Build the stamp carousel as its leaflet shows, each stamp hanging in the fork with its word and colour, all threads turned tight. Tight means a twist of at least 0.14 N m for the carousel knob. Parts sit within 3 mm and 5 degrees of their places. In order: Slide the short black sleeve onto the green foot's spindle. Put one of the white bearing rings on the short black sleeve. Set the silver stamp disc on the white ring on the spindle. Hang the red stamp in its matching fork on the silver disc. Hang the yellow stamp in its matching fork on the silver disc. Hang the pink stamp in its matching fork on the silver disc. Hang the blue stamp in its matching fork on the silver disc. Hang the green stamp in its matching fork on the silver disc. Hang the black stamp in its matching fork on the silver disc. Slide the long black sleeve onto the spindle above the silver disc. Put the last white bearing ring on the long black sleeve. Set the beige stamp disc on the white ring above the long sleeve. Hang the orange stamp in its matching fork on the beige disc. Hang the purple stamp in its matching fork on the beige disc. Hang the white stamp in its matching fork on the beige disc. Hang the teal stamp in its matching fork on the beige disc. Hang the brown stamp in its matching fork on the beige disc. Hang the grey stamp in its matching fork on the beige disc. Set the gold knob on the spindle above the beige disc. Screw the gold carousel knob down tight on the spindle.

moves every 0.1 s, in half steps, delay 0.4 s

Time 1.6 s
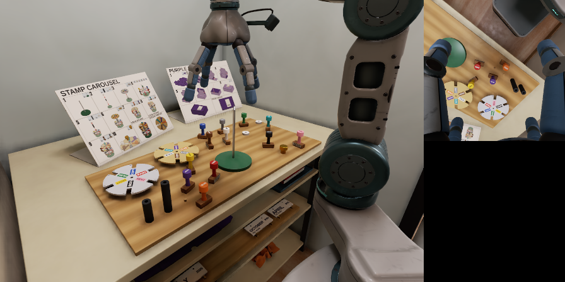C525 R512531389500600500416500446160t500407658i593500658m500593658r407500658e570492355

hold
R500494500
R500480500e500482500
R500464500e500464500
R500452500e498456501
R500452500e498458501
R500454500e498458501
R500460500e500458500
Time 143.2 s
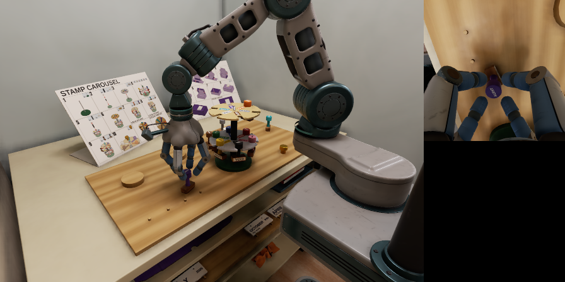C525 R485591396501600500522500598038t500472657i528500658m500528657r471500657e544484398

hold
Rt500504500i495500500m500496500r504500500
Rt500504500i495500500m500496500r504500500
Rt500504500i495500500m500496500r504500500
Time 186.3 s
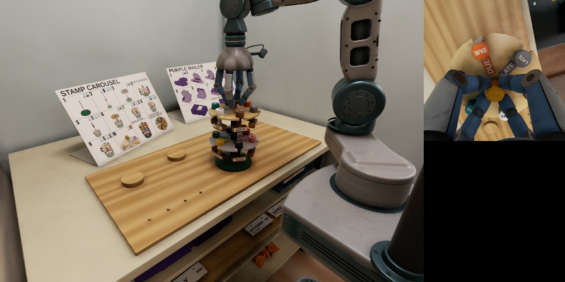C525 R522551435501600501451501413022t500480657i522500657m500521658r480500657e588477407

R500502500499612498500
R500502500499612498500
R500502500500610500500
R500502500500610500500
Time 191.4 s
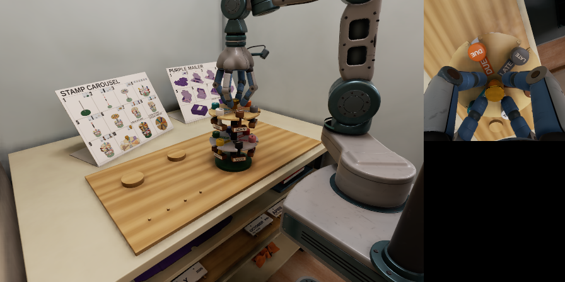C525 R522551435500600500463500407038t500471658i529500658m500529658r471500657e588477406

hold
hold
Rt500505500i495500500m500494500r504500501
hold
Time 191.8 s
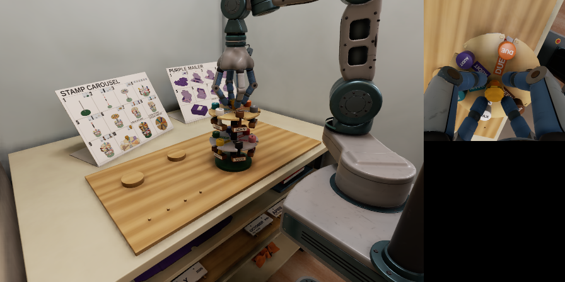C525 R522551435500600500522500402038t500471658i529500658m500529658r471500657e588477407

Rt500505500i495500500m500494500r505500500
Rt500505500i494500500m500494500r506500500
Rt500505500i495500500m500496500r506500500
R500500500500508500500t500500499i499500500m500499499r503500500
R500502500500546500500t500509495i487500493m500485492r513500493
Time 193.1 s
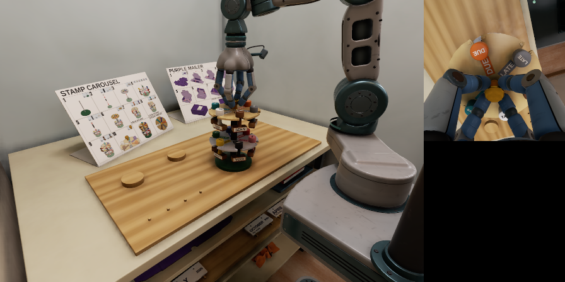C525 R522551435500600500460500409023t500479656i521500657m500521657r479500657e588477407

R500500500500612500500
R500500500500614500500
R500500500500614500500
R500500500500612500500
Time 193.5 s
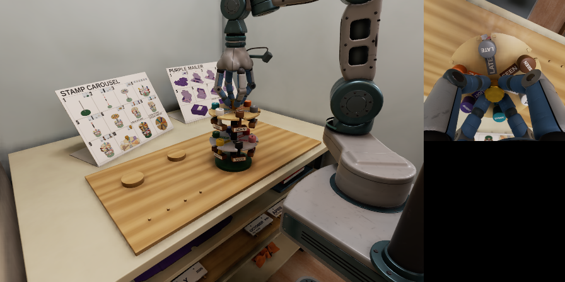C525 R522551435500600500402500480022t500479656i521500657m500521657r479500657e588477407

R500500500498612501500
R500500500498612501500
R500500500500612500500
R500500500500614500500e501500502
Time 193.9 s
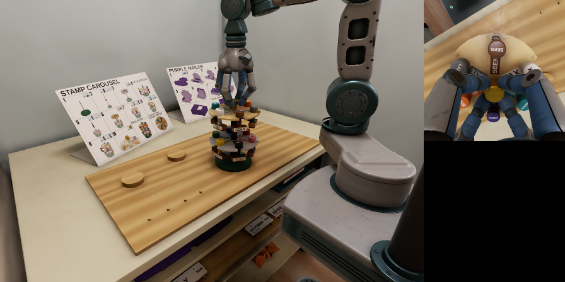C525 R522552435500600500421500561022t500479656i521500657m500521657r479500657e587477406

R500500500500614500500
R500500500500612500500
R500500500500612500500
R500500500501614502500
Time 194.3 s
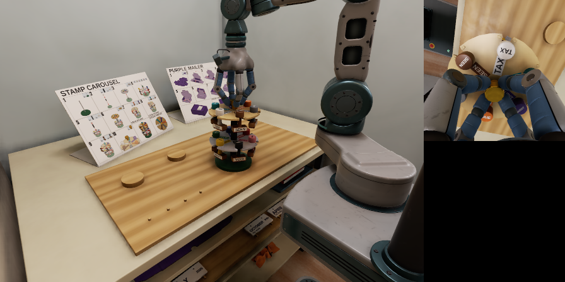C525 R522552435500600500492500600022t500479656i521500657m500521657r479500657e587476405

R500500500501614502500
R500500500500612500500
R500500500500604500500
R500500500500566500500
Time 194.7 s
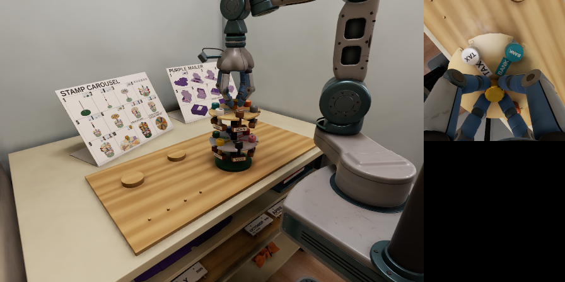C525 R522552435500600500570500572022t500479656i521500657m500521657r479500657e587476404

R500500500500524500500
hold
hold
Rt500516492i474500485m501474485r525500485
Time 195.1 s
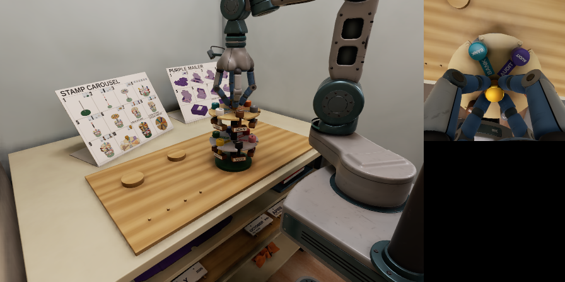C525 R522552435500600500600500497022t500479656i521500657m500521657r479500657e586476402

Rt500505498i491500496m500491496r509500496
Rt500499500i501500500m500501500r499500500
R501500502500492500500t500497500i503500500m500503500r497500500
R500500500500454500500t500495500i505500500m500505500r495500500
R500500500500412500500t500494500i505500500m500506500r494500500e507502512
R500498500500390500500t500496501
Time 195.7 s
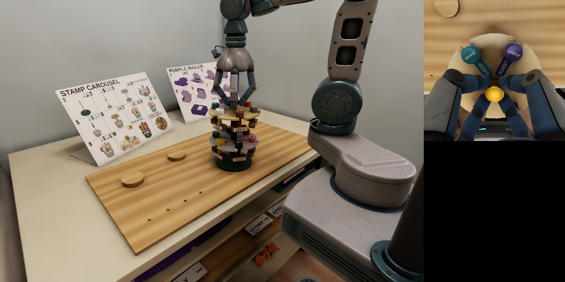C525 R522552435500600500599500487024t500478657i522500657m500522658r479500657e586476402

R500500500500386500500
R498500501500386500500m500501500r499500500
R500500500500386500500
R502500499500388500500
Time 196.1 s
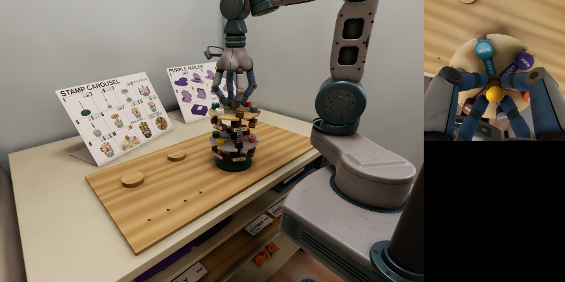C525 R522552435500600500595500531036t500472657i527500657m500527658r473500658e586476403

R500500500500388500500
R500500500500386500500
R500500500500386500500
R500500500500386500500
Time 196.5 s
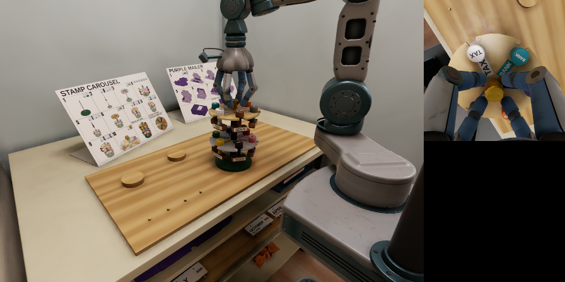C525 R522552435500600500549500587039t500471658i528500658m500529658r471500658e587477405

R500500500500388500500
R501500502500388500500
R500500500500386500500
R500500500502386499500
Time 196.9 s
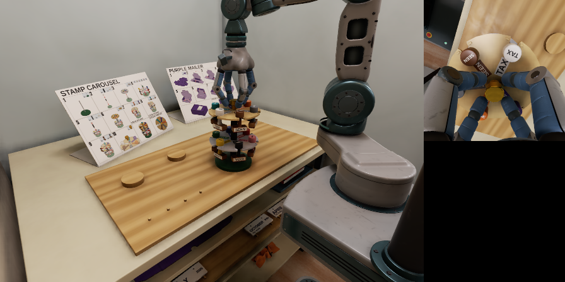C525 R522551435499600500456500590039t500471658i528500658m500529658r471500658e587477405

R500500500502388499500
R500500500500388500500
R500500500500386500500
R500500500502386499500
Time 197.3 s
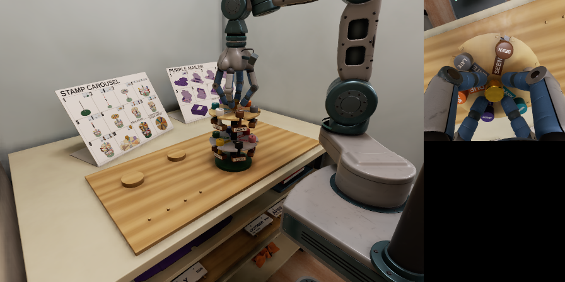C525 R522552435499600500407499537039t500471658i528500658m500529658r471500658e588477406

R500500500502388499500
R499500498500388500500
R500500500500386500500
R500498500500386500500
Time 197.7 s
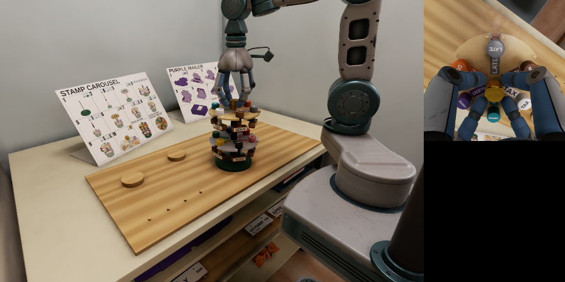C525 R522552435499600500417499445039t500471658i528500658m500529658r471500658e588477406

R500498500502394499500
R500500500502434499500
hold
hold
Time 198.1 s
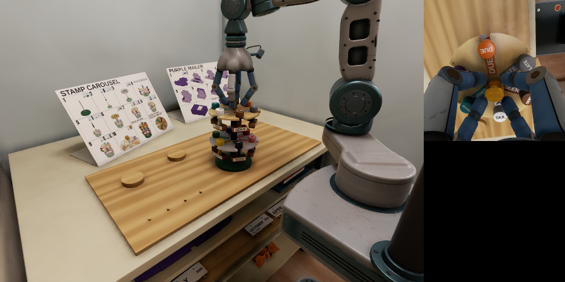C525 R522552435500600500486500401039t500471658i528500658m500529658r471500658e588477407

R500500500500500500500
hold
Rt500505500i495500500m500494500r505500500
hold
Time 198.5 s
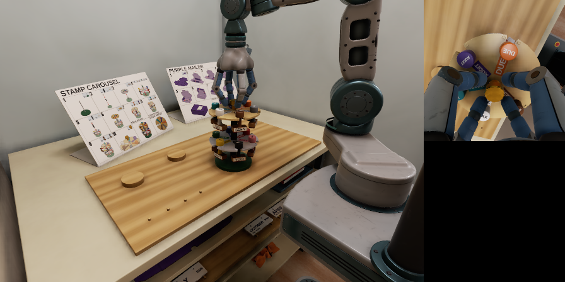C525 R522551435500600500526500403039t500471658i528500658m500529658r471500658e588477407

Rt500506500i495500500m500494500r505500500
Rt500506500i495500500m500494500r505500500
Rt500506500i495500500m500499500r505500500
Rt500502499i498500499m500497499r502500499
R500500500500508500500t500509495i486500493m500484492r514500493
R500502500500548500500t500517490i474500485m500472484r526500485
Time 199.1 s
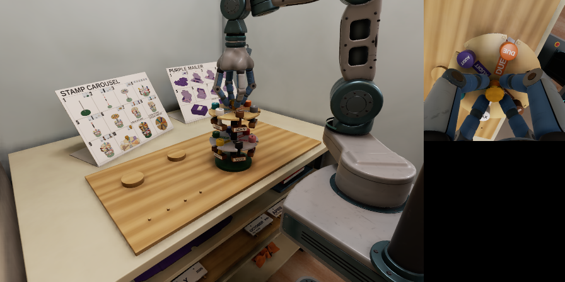C525 R522551435500600500526500403027t500477658i524500658m500523658r476500658e588477407

R500500500500590500500t500523487i467500479m500465478r533500479
R500500500500608500500e504502505
R500500500500612500500
R500500500501614502500r531500480
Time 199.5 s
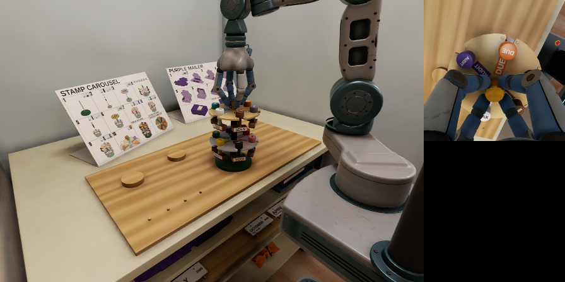C525 R522551435500600500524500403025t500478658i522500658m500522658r478500658e588477407

R500500500500614500500
R500500500500614500500
R500502500500614500500
R500500500500614500500
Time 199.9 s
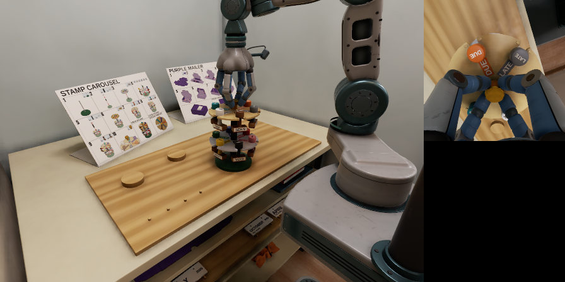C525 R522552435500600500443500418023t500480657i521500657m500522658r479500657e588477407

R500500500500614500500
R500502500500614500500
R500500500500612500500
R498500501500612500500
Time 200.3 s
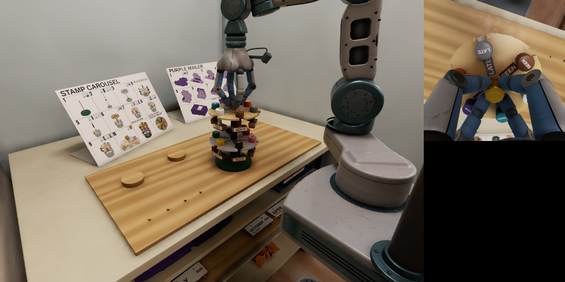C525 R522552435500600500401500489023t500480657i521500657m500522658r479500657e588477407

R500502500500614500500
R501502502500614500500
R501500502500614500500
R501500502500614500500
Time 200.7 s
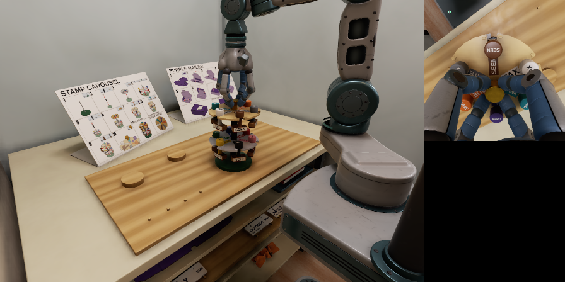C525 R522552435500600500426500567023t500480657i521500657m500521658r479500657e588477406

R501502502500614500500e503502501
R501502502500614500500
R501500502501614502500
R501502502500614500500
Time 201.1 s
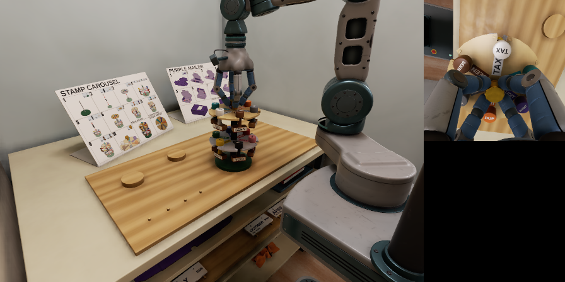C525 R522552435500600500502500600023t500480657i521500657m500521658r479500657e587476405

R501502502500612500500
R501500502500612500500
R500500500500606500500
R502500499500568500500
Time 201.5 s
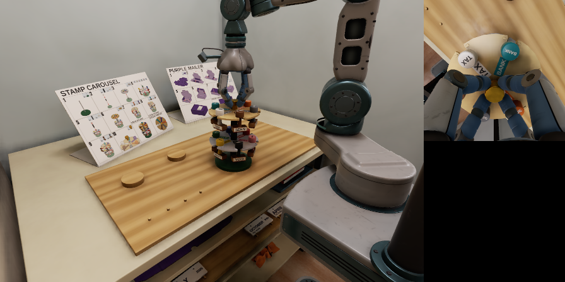C525 R522552435500600500577500564023t500480657i521500657m500521658r479500657e587477405

hold
hold
hold
Rt500511495i483500492m500481491r517500492
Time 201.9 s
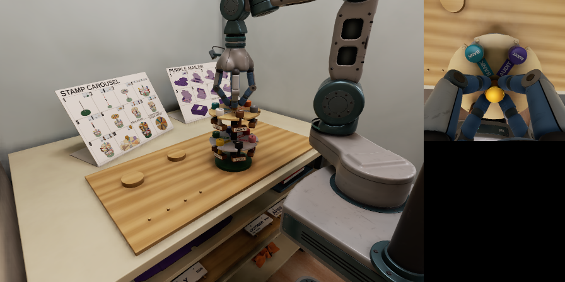C525 R522552435500600500600500491023t500480657i521500657m500521658r479500657e586476403

Rt500499500i499500500m500499500r499500500
Rt500498500i502500500m500502500r498500500
R500502500500492500500t500496500i504500500m500504500r496500500
R500500500500452500500t500495499i506500499m500506499r495500499
R501498502500410500500t500494500i506500500r495500500
R500498500500390500500t500497500i503500500r497500500
R500500500500388500500m500501500
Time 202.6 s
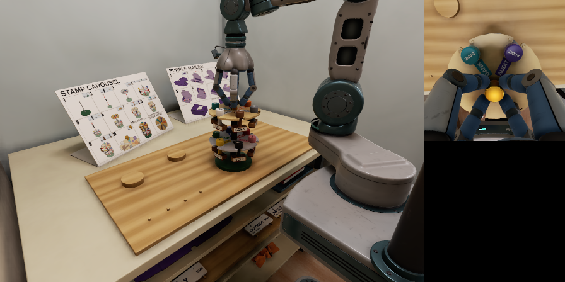C525 R522552435500600500599500487027t500477657i523500658m500523658r477500657e586476403

R500500500500388500500
R500500500500386500500
R500500500500386500500
R500500500500386500500
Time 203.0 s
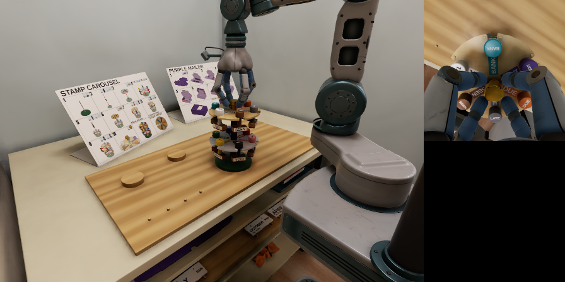C525 R522552435500600500586500551038t500471657i529500657m500529657r472500657e586476403

R500500500500386500500
R500500500500388500500
R500500500500388500500
R500500500500388500500
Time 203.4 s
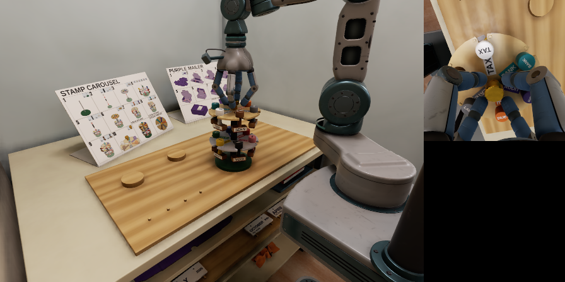C525 R522552435500600500519500598038t500471657i529500657m500529657r472500657e587476404

R500500500500386500500
R500500500500386500500
R500500500500388500500
R498500501502388499500
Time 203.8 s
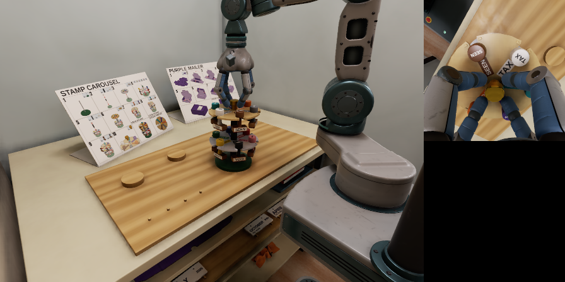C525 R522552435500600500447500585038t500471657i529500657m500529657r472500657e587477405

R500500500502386499500
R500500500500386500500
R500500500500386500500
R500500500502388499500
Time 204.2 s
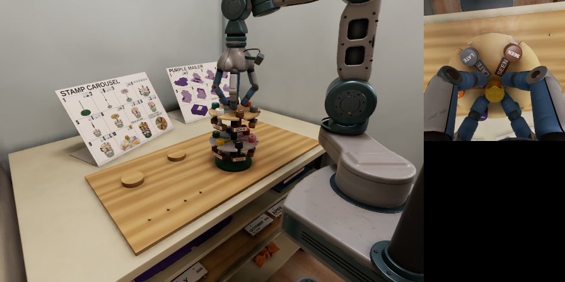C525 R522552435499600500400499506038t500471657i529500657m500529657r472500657e588477406

R500498500502388499500
R500498500500386500500
R500500500500386500500
R500500500500394500500
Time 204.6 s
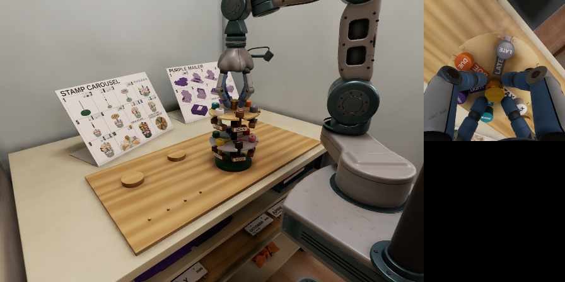C525 R522552435500600500423499436038t500471657i529500657m500529657r472500657e588477406

R500500500500434500500
hold
hold
hold
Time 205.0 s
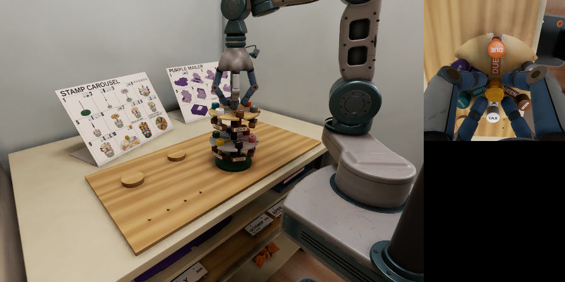C525 R522552435500600500507500400038t500471657i529500657m500529657r472500657e588477407

Rt500504500i496500500m500495500r504500500
hold
Rt500504500i496500500m500495500r504500500
Rt500504500i496500500m500495500r504500500
Rt500504500i496500500m500495500r504500500
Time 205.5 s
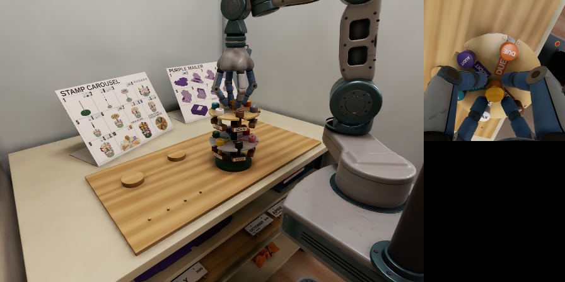C525 R522552435500600500526500403038t500471657i529500657m500529657r472500657e588477407

R500500500500508500500t500504500i496500500m500501500r504500500
R500502500500546500500t500503499i495500498m500493497r505500498e504504505
R500502500500588500500t500511494i482500491m500480490r518500491
R502502499500610500500t500518489i470500482m500468481r528500483
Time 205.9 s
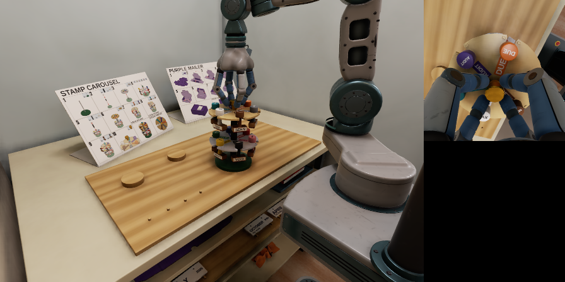C525 R522552435500600500526500403028t500477657i524500657m500524658r476500657e588477407

R500502500500614500500t500520488i468500480m500466479r532500480
R500500500500614500500
R500500500500614500500
R500500500500612500500
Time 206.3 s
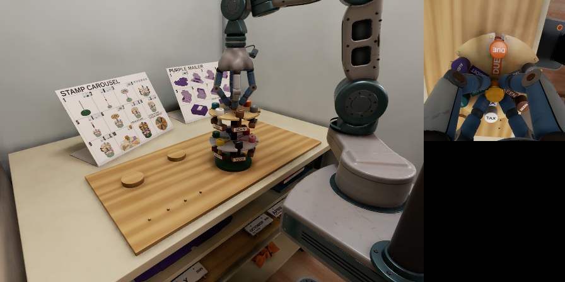C525 R522552435500600500502500400025t500479657i522500657m500523658r478500657e588478407

R500502500500612500500
R500502500500614500500
R500502500500614500500
R500502500498614501500
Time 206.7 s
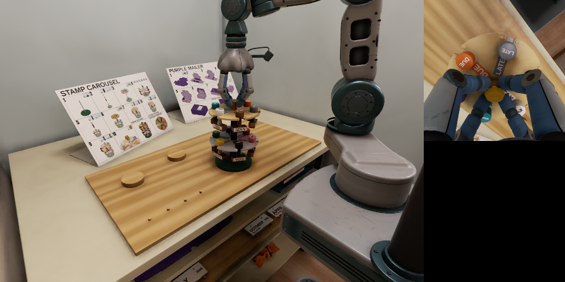C525 R522552435500600500420500440022t500480656i521500657m500521657r479500657e588477407

R500502500498614501500
R498502501499612498500
R498502501499612498500e498502505
R500502500500614500500
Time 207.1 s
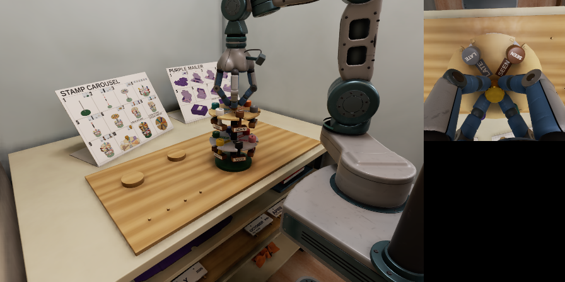C525 R522552435500600501402499521022t500480656i521500657m500521657r479500657e588477406

R501500502501614502500
R501502502498614501500
R501502502498614501500
R501500502500612500500
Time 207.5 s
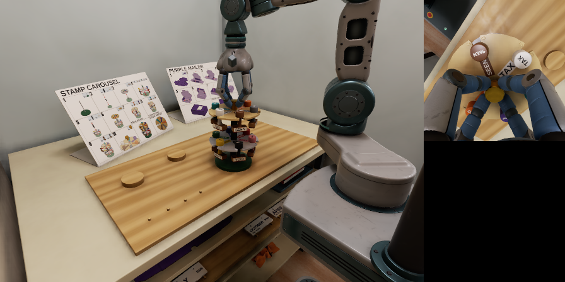C525 R522552435500600500451500587022t500480656i521500657m500521657r479500657e587477406

R501502502500614500500
R501502502500614500500
R501502502500614500500
R501502502500614500500
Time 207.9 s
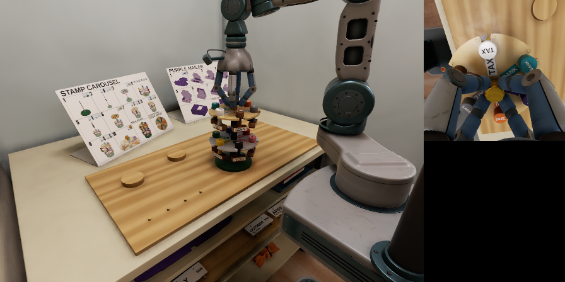C525 R522552435500600500533500594022t500480656i521500657m500521657r479500657e587477405

R501500502501606502500e502500499
R501502502501566502500
hold
R500500500500504500500
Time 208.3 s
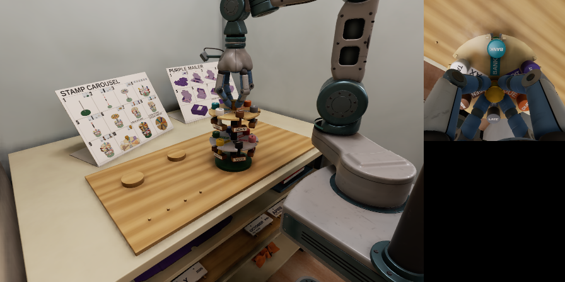C525 R522552435500600500593500537022t500480656i521500657m500521657r479500657e586476404

hold
hold
R501502502500498500500t500514493i476500486m500475486r524500486
Rt500505498i491500496m500491496r509500496
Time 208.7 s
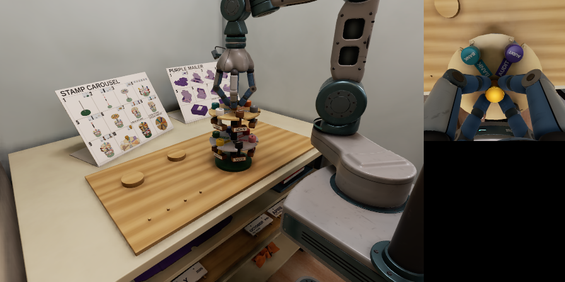C525 R522552435500600500599500487022t500480656i521500657m500521657r479500657e586476404

Rt500499500i501500500m500501500r499500500
R502500499500492500500t500497500i503500500m500503500r497500500
R500500500500452500500t500496500i504500500m500504500r496500500
R500500500500410500500
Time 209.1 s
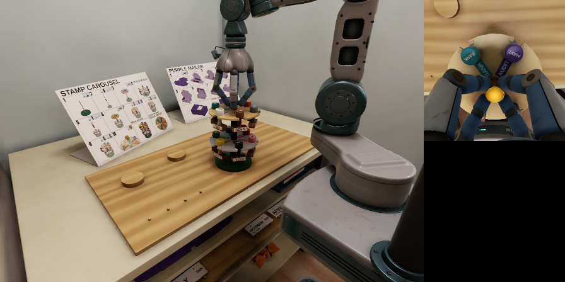C525 R522552435500600500599500487023t500480656i521500657m500521657r479500657e586476404

R500498500500390500500i503500500m500503500
R500498500500386500500t500498500m500502500r498500500
R500500500500386500500t500498501i502500500m500502500r498500500
R500500500500388500500t500498501
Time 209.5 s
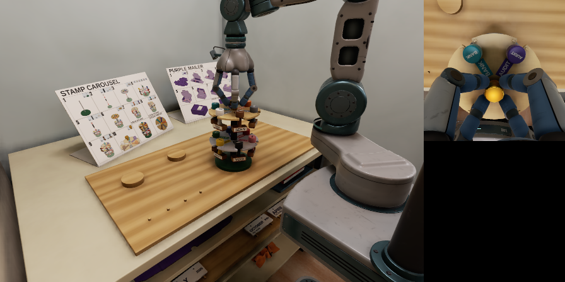C525 R522552435500600500600500502029t500476656i524500657m500524657r476500657e586476404

R500500500500388500500
R500500500500386500500t500499500r499500500
R500500500500386500500
R500500500500386500500
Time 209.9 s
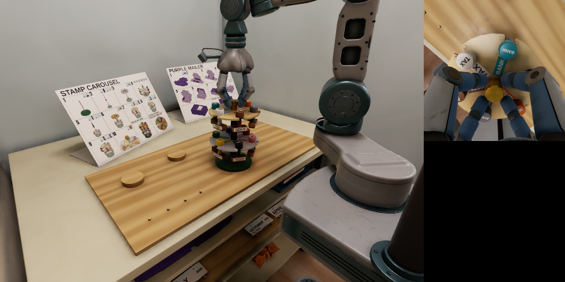C525 R522552435500600500566500575035t500473657i527500657m500527657r473500657e587477404

R500500500500386500500
R501500502500388500500
R500500500500388500500
R500500500500386500500
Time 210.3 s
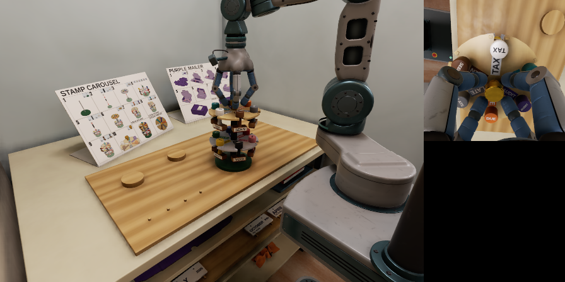C525 R522552435500600500487500599037t500472657i528500657m500528657r472500657e587477405

R500500500502386499500
R500500500502388499500
R500500500499388498500
R500500500499386498500
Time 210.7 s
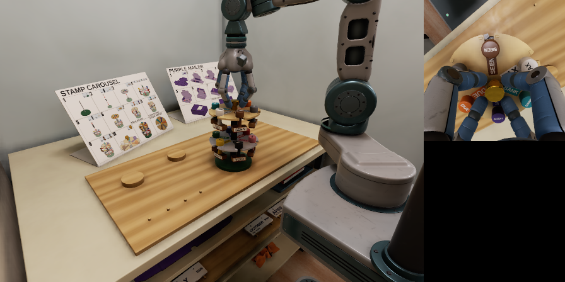C525 R522552435499600500417499555037t500472657i528500657m500528657r472500657e588477406

R500500500500386500500
R500498500501386502500
R500500500500386500500
R500500500502388499500
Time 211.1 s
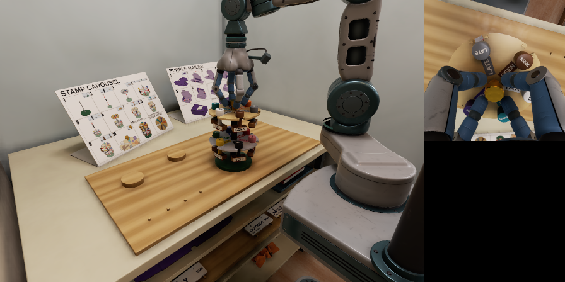C525 R522552435500600500403500474037t500472657i528500657m500528657r472500657e588477406

R500500500502388499500
R500500500500394500500
R500500500500434500500
R500500500500476500500
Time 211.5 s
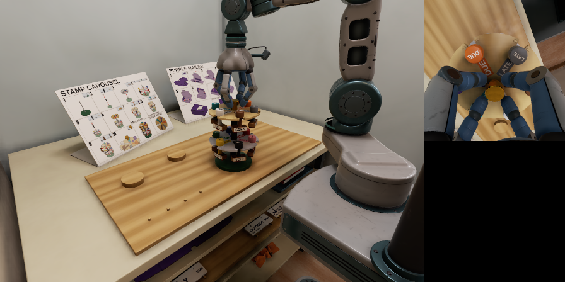C525 R522552435500600500457499410037t500472657i528500657m500528657r472500657e588477407

hold
hold
Rt500504500i496500500m500495500r504500500
hold
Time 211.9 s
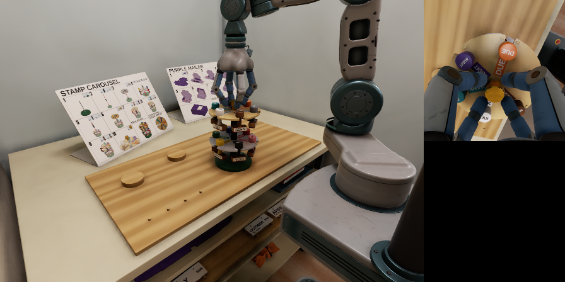C525 R522552435500600500525500403037t500472657i528500657m500528657r472500657e588477407

Rt500504500m500495500
R500500500500502500500t500504500i496500500m500495500r504500500
Rt500504500m500495500r504500500
R500500500500508500500t500504501i496500501m500501500r504500501
